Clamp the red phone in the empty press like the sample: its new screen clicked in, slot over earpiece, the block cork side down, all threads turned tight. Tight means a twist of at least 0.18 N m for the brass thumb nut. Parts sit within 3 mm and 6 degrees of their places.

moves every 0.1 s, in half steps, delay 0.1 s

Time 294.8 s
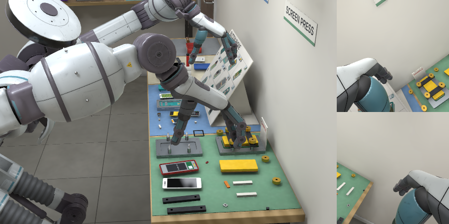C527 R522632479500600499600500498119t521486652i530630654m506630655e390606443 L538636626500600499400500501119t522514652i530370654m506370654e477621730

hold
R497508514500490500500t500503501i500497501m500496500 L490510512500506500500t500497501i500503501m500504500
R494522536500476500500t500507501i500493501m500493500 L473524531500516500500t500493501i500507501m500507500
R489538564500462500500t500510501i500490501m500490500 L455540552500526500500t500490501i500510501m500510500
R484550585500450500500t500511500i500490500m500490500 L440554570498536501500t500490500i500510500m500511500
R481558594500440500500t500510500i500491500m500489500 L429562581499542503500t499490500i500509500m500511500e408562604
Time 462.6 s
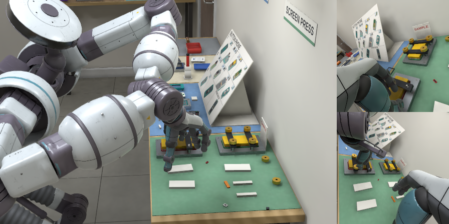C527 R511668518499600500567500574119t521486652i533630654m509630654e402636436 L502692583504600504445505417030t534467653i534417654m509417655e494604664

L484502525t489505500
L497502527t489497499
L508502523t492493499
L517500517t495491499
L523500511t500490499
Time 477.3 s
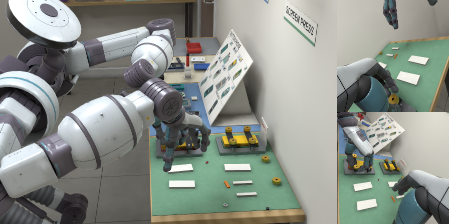C527 R510668518500600500567500575119t521486652i533630654m509630654e402636436 L499693581504600497413505549023t521464653i534421655m509420654e492638710

Lt500501500i500505500m501504500
Li500506500m500504500
Li500500499m500504501
Lt500499499i499502499m500499500
Lt501487497i499506498m500504498
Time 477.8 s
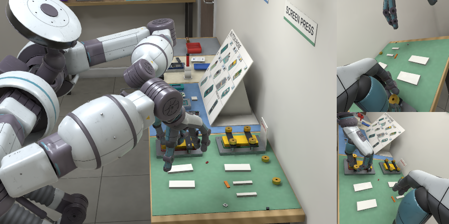C527 R510668518500600500567500575119t521486652i533630654m509630654e402636436 L499693581504600498413505550020t521465653i534425654m509424655e492638710

Lt502479494i498511497m499508496
Lt502482495
Lt502480494i498511496m499508496
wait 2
Lm500507497
hold
L500498500500512500500
L500498500500526500500
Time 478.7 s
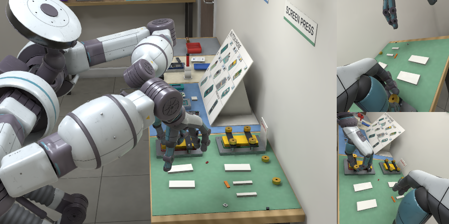C527 R510668518500600500567500575119t521486652i533630654m509630654e402636437 L499693581504600498414504551015t521462653i534426654m509426653e492639711

L500498500500534500500
L500498500500538500500
L500498500498538501500
L500498500498536501500t503477493i497513496m500508497
L500500500498536501500t502480494i498511496m500507497
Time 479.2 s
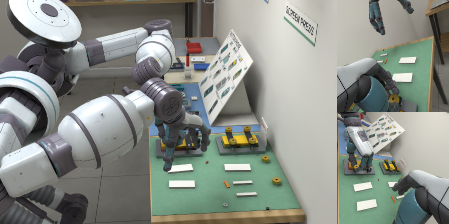C527 R510668519500600500567500575119t521486652i533630654m509630654e402636437 L499693581503600497435504576015t521462653i534426654m509426653e488642719

L500500500500536500500t502481494
L500498500500536500500
L500500500498536501500
L500500500498536501500
L500498500501536502500
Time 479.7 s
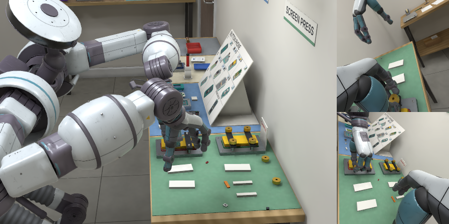C527 R510668518500600500567500575119t521486652i533630654m509630654e402636436 L499693581502600496464505593015t522461653i535426654m509426653e486645722

L499498498501538502500t501479494i497513496
L499500498500538500500
L498498501500536500500t500479493
L498500501500536500500t499476492i497515495m499508497
L499500498500538500500t499474491i497517494m499510496
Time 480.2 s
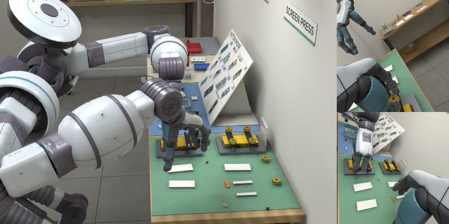C527 R510668519500600500567500575119t521486652i533630654m509630654e402636437 L500693581501600496497504600015t524461653i534425655m509426653e488650721

L499498498500538500500t499473490m500510495
L500500500501536502500
L500500500501536502500
L499498498500538500500
L499498498500538500500
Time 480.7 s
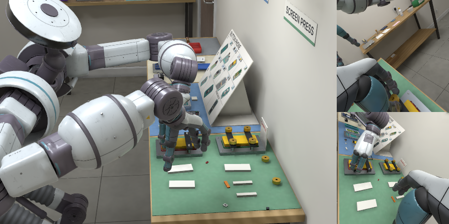C527 R510668519500600500567500575119t521486652i533630654m509630654e402636437 L499693581499600496531505595014t525461653i534427655m509427653e491657715

L499500498500536500500t496473490
L500500500500536500500
L499498498502526499500
Lt494473490
hold
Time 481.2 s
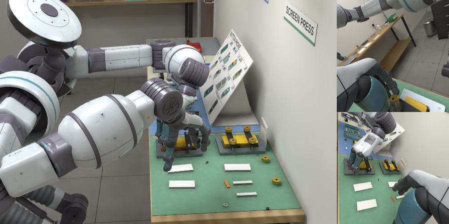C527 R510668519499600500567500575119t521486652i533630654m509630654e402636437 L499693581497600496557505582014t526461653i534427655m509427653e494660709

hold
L500500500
Lt493473489i497515494m500509496
hold
hold
Lt492473489
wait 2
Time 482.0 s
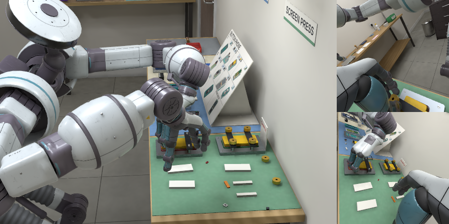C527 R510668519500600500567500575119t521486652i533630654m509630654e402636437 L499693581498600496556504583014t525461653i535427654m509427653e494660709

L500498500500508500500t491473490i497514495
L499498498498514501500
L499498498500512500500
hold
L499500498500504500500
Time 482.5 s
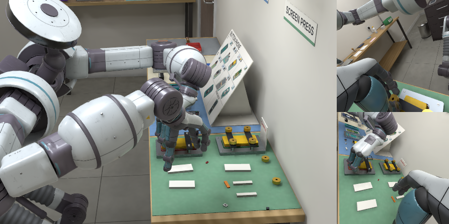C527 R510668519500600500567500575119t521486652i533630654m509630654e402636437 L499693581497600496561505579014t524461653i535427655m509426653e494661707

hold
hold
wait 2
Lt491473489
hold
hold
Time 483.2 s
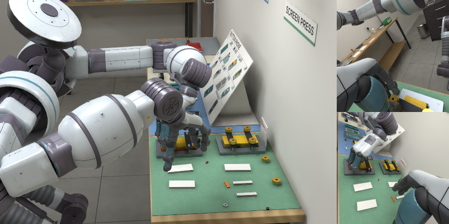C527 R510668519500600500567500575119t521486652i533630654m509630654e402636437 L499693581497600496562505579014t523461653i535428654m509426653e494661707

hold
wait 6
Lt490473489m500509496
hold
hold
hold
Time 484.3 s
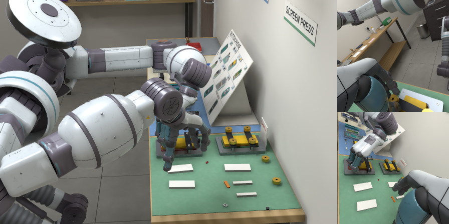C527 R510668519500600500567500575119t521486652i533630654m509630654e402636437 L499693581497600496562505579013t515460652i535427655m509426653e494661707

Lt505477492i496514494
Lt518483496i496513495m499509496
Lt517490498i497514495m499510496
hold
Lt516488498i497515495m499511496
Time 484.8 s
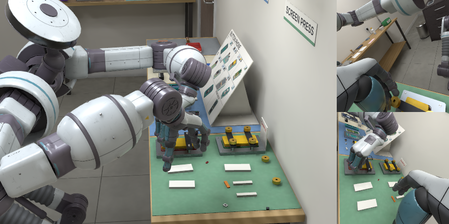C527 R510668518500600500567500574119t521486652i533630654m509630654e402636436 L499692580497600496563505578000t508443645i534430654m509429652e495661706

Lm499512496
Lt515487497i496515495m498513495
Lt516486496i496517494m498514494
hold
Lt516485495m499514493
Li497517493m499515493
hold
Lt516484495
hold
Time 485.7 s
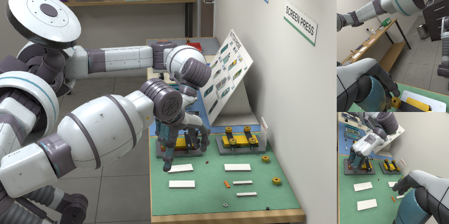C527 R510668518500600500567500575119t521486652i533630654m509630654e402636436 L499692580497600495563505578000t508443647i535432655m509430654e495661706

Li495517494
hold
Lt516484495
Li495518493m499516493
Lt516483495
Lt516482494
Lm497516492
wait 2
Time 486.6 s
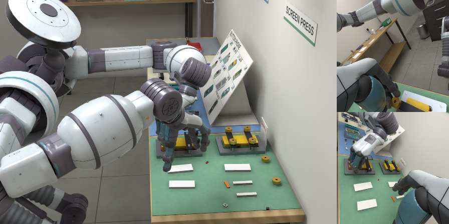C527 R510668518500600500567500575119t521486652i533630654m509630654e402636437 L499692580497600495563505578000t508443648i535433656m509430655e495661706

Li495519492m499517491
hold
Lm498517492
hold
hold
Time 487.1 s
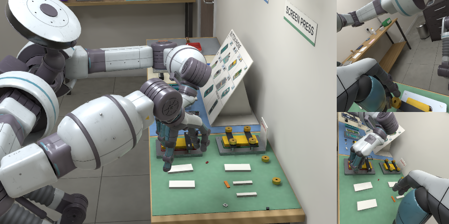C527 R510668518500600500567500575119t521486652i533630654m509630654e402636437 L499692580497600495563505578000t508443648i535433656m508430655e495661706

Lt516481493
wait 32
L503500501500500500500
hold
Lt516481493i495517493
L504504505t515485496i496513495m500514493
Lt515490498i497511496m500512494
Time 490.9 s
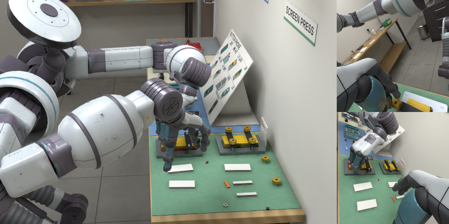C527 R510668518500600500567500575119t521486652i533630654m509630654e402636437 L498691579497600495563506578000t508445649i534436655m508431656e495661706

L501500502500500500500t515494500i498509497m500509496
Lt514498501i499506497m500507496
Lt514503502i499503499m500504498
L501502504t513501501i499502499m500505498
Lt510500501
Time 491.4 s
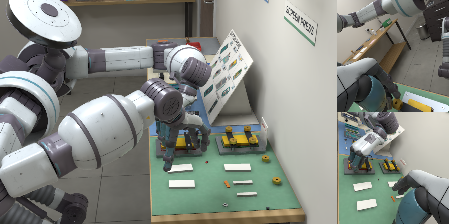C527 R510668518500600500567500575119t521486652i533630654m509630654e402636437 L498691579497600495563506578000t509447649i534437655m510431656e495661705

Lt510502501i499500499m499503498
Lt508510502i501490501m499494499
Lt507518503i500485501m500488499
Lt506520503i500488500m500484501
Lt509518503i499489499m500490500
Lt511515503
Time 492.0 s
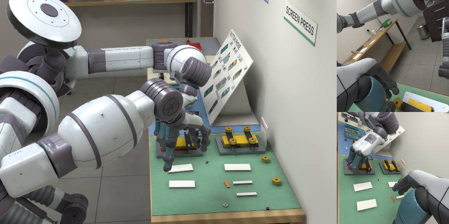C527 R510668519500600500567500575119t521486652i533630654m509630654e402636437 L499691579497600495563506578022t514462651i534423655m509418656e495661706

Lt511509502
Lt506503501
Lt499496500m500501499
Lt496494500m500501500
hold
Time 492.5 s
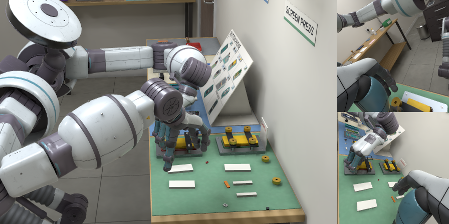C527 R510668519500600500567500575119t521486652i533630654m509630654e402636437 L498691579497600495563506578034t524471654i533417654m509417654e495661706

hold
Lt498496499
hold
Lt499496499
hold
hold
Lt500496500
hold
Lt500495499
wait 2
L501502504502466499500
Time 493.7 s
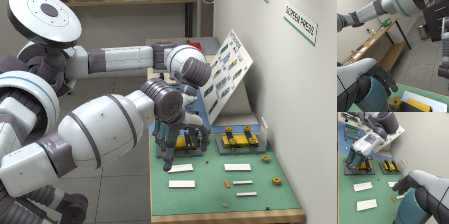C527 R510668519500600500567500575119t521486652i533630654m509630654e402636437 L499691580497600495563506578031t521468653i533417654m509417655e495661706

L502502510503432501500e470476570
L500502511500420500500t501496499e465464574
L498502507497420499500e467460563
L497504503497424499500t501502501
L498506501497432499500t500502501m500502500
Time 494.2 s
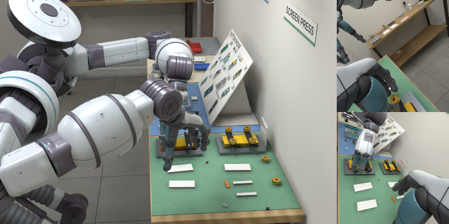C527 R510668519500600500567500575119t521486652i533630654m509630654e402636437 L499692581500600496499504600027t521464652i533417654m509417655e487652721

L500502500497458499500t500498501i500503501m500505500
Lt500496500m500505500
L500500500t500495500i500505500m500506500
Lt500495500i500507500m500505500
Lt500501500m500501500
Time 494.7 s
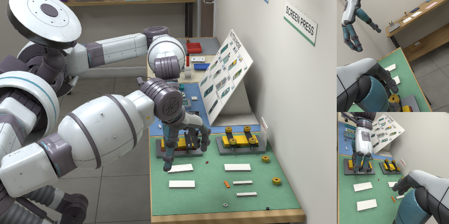C527 R510668519500600500567500575119t521486652i533630654m509630654e402636437 L499693581501600495481506598019t522462654i533422655m509423655e486649723

Li500506499m500500499
Lt501488497i499505498m500507497
Lt502476493i499509497m499512496
Lt502476493i499509497m499511496
Lm499511496
Lm500511495
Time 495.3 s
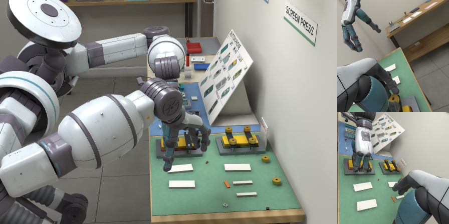C527 R510668519500600500567500575119t521486652i533630654m509630654e402636437 L499693581501600495481506598015t521460653i534425655m509424655e486650723

hold
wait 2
L500500500500504500500t503477492i498510496
L500500500500516500500
L500500500500530500500t503476492i497511496m499512495
L499500498501536502500
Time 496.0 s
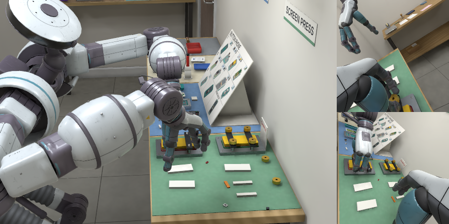C527 R510668519500600500567500575119t521486652i533630654m509630654e402636437 L499693581501600495493506600015t523460653i534424655m509425655e487651722

L499500498501536502500t500479493i498511497m499510496
L499500498500538500500
L500500500500538500500t498476492i498513496m500510496
L500500500500536500500t498473490i498513495m500511495
L497500499500538500500t497470488i497515494m500512494
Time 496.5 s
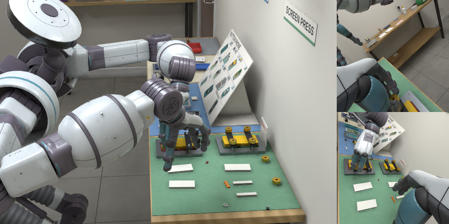C527 R510668519500600500567500575119t521486652i533630654m509630654e402636437 L500693581499600494527506596013t527459653i534425655m508427654e490657717

L497500499501538502500t495471488
L497500499501536502500t493471489
L498500501500492500500t491472489m501511495
hold
hold
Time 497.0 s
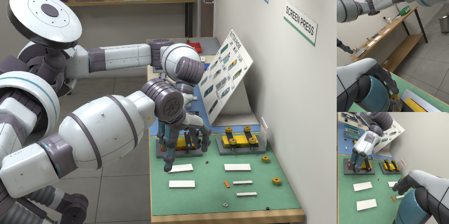C527 R510668519500600500567500575119t521486652i533630654m509630654e402636437 L500693582499600494536506593013t528459653i534424655m508427654e490660715

Lt491472489
hold
Lt490472489
hold
Lt494486496i499508498m500506498
Lt501500500i500501500m500501500
Lt500501500i500499500m500499500
hold
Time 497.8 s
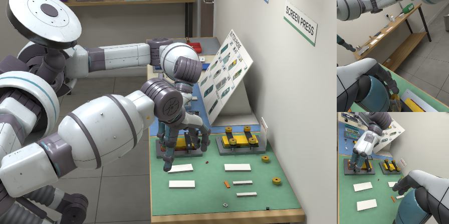C527 R510668518500600500567500575119t521486652i533630654m509630654e402636437 L500693581499600494536506593015t529460654i534423655m508426654e490660715

L498500501t499500500i499499500m500498500
Lt499500500i500499500
Lt499504500i500495500m500495500
Lt495507499i500493499m501491499
Lt493506500i500496500m501491500
Lt495503500m501496500
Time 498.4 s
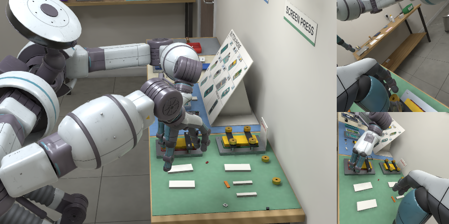C527 R510668519500600500567500575119t521486652i533630654m509630654e402636437 L499693581498600494537506593029t526466653i534417654m508418654e491660715

Lt497500500m500500501
Lm500502500
hold
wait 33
R519504518500510500500 L500474500e502480499
R541510538500520500500 L500446506500498500500e501464502
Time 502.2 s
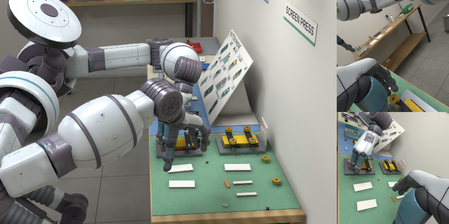C527 R511668519500600500567500574119t521486652i533630654m509630654e404635437 L499692581498600494537506593030t522467653i534417655m509417654e491658715

R561516557498528501500 L503430531502488499500e487458528
R575518571499536498500 L503434563502474499500e466458559
R582520581499540498500 L504450594500462500500e439464596
R583520583499540498500 L503472614500454500500e418474615
R586520584499542498500 L504484622503452501500e406480617
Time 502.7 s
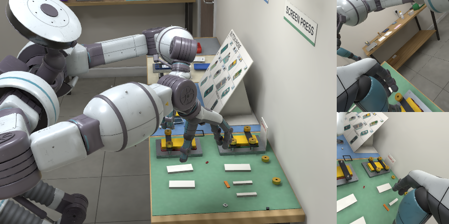C527 R529673536498600500587501550119t521486652i533630654m509630654e425618447 L500677597500600495515505599030t522467653i534417655m509417654e479648734

R587522581499542496500 L505484619503452501500e401484608
R587522581499542496500 L504484618503450501500e397484597
R587522581499542498500 L504484618504450501500e395486587
R587522581499542498500 L505484619504452501500e393490579
R584524580499540496500 L505484619503452501500e391492569
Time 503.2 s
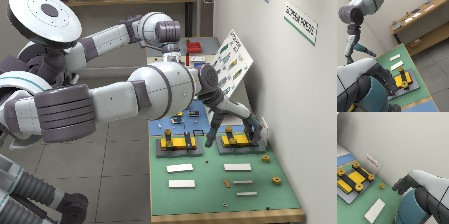C527 R552679558498600501599502513119t521486652i533630654m509630654e454602471 L501672630501600498469502595030t522467653i534417655m509417654e450645760

R575538571497536497500e595504591 L505484613503454501500e396494559
R559552557497528497500e586552561 L504486605503456501500e406498547
R537566531499516498500e561572527 L504490588503462503500e420504533
R516568509501508497500e532554507 L505488573503468501500e439500524
R502558499e515532501 L501490555503476501500
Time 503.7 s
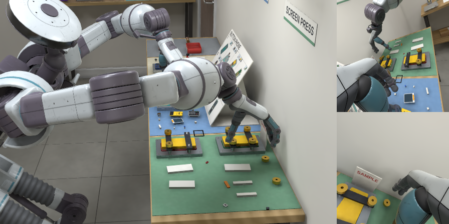C527 R567692573499600500599501488119t521486652i533630654m509630654e472612485 L502669658500600499434501575030t522467653i534417655m509417654e426644772

R498540501499500498500e509518501 L500492540503484501500
R499522503e504510499 L500496523502492499500
L503500508
R501502497
R501500497 L499500498501500502500
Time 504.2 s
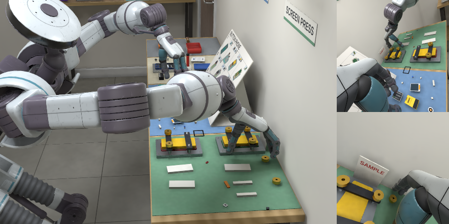C527 R567699573500600500599500488119t521486652i533630654m509630654e474614485 L502668666500600500426500568030t522467653i534417655m509417654e421644774

hold
hold
hold
hold
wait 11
R499504503
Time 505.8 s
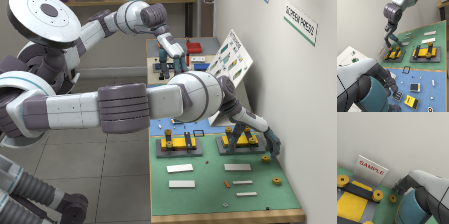C527 R567699573500600500599500488119t521486652i533630654m509630654e474614485 L502667666499600500426499567030t522467653i534417655m509417654e422644774

R499508503
R499512503
R501512502
R500512500
R500510500
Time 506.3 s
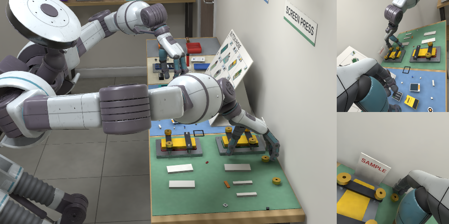C527 R567702573500600500599500488119t521486652i533630654m509630654e474615485 L502667666499600500426499567030t522467653i534417655m509417654e422644774

R500510500
R500510500
R500510500
R500510500
R500512500
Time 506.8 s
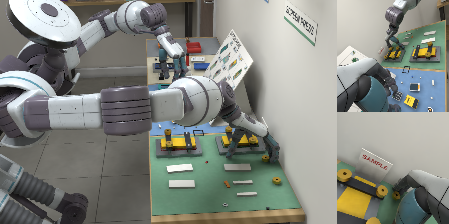C527 R567704573500600500599500488119t521486652i533630654m509630654e475616486 L502667666499600500426499567030t522467653i534417655m509417654e422644774

R500500500
hold
hold
hold
hold
hold
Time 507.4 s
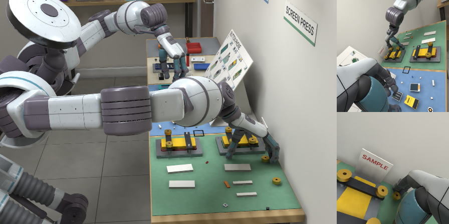C527 R567704573500600500599500488119t521486652i533630654m509630654e475616486 L502667666499600500426499567030t522467653i534417655m509417654e422644774

hold
R500498500
Rt500507502i500496501m500498501
R500498500t500510501i500492501m500494500
Rt500512501i500490501m500491500
Rt500511500i500490500m500490500
Rt500510500i500490500m500490500
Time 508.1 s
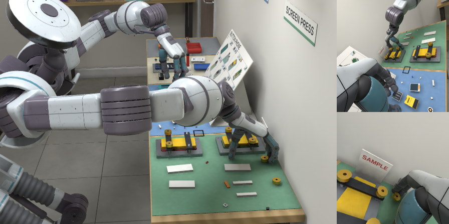C527 R567704573500600500599500488104t521498653i533620655m509623654e475616486 L502667666499600500426499567030t522467653i534417655m509417654e422644774

Rt500511500i500490500m500489500
Rt500511500i500490500m500489500
Rt500511500i500489500m500489500
Rt500511500i500489500m500489500
Rt500510500i500489500m500489500
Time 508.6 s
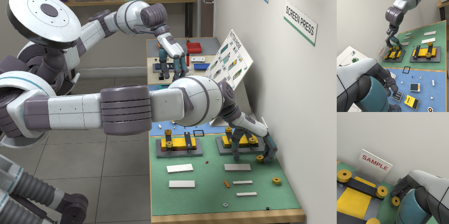C527 R567704573500600500599500488070t521514653i533603655m509606654e475616486 L502667666499600500426499567030t522467653i534417655m509417654e422644774

Rt500509500i500489500m500489500
Rt500508500i500489500m500489500
Rt500508500i500489500m500489500
Rt500508500i500494500m500490500
Rt500503500i500496500m500495500
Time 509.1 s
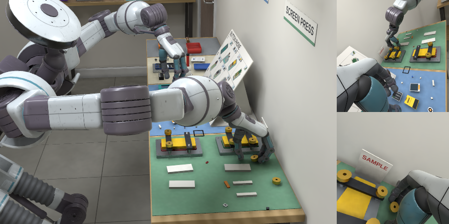C527 R567704573500600500599500488039t521528653i533586655m509588655e475616486 L502667666499600500426499567030t522467653i534417655m509417654e422644774

Rt500503500m500496500
Rt500503499i500496499m500498499
Rt501509498i500494498m500495498
Rt500501500i501500500m501500500
Ri500502501m500501501
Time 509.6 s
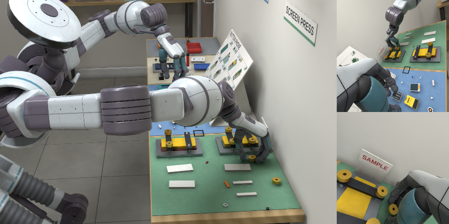C527 R567704573500600500599500488025t522536652i534580654m509582653e475616486 L502667666499600500426499567030t522467653i534417655m509417654e422644774

Rt499494501i500505501m500504501
R500496500
R500492500t500498500
R500488500
R500486500
